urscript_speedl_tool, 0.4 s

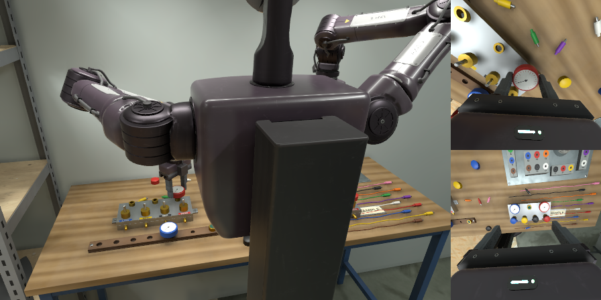R 319 330 971, 0 100 0, 98 0 21, 110. L -168 597 937, 0 100 0, 61 0 79, 55. Base. Camera 673, 0 42 91, 100 -1 0

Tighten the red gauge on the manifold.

speedl(in_tool([0.000, -0.001, 0.000, 0.00, 0.00, 0.00]), a=5) # right
rq_move(0) # right
speedl(in_tool([0.000, -0.001, 0.000, 0.01, 0.01, 2.19]), a=5) # left
rq_move(135) # left
set_base([0.000, 0.000, 0.000])
